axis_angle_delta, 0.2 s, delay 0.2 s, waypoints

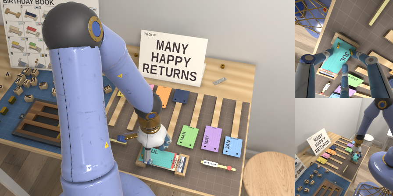R 369 4 42, 2 0 -100, 100 -1 2, 48, tips 0 -39 147, 24 17 150, -22 17 149. Base. Camera -57 -171 896, 58 24 -78, 30 -95 -7

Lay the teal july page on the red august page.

position: 0.0 -0.1 0.0; gripper: 6.1; thumb: 0.0 -1.6 -0.1; index: 0.4 0.2 0.0; middle: -0.3 0.2 0.0
base: 0.0 0.0 0.0
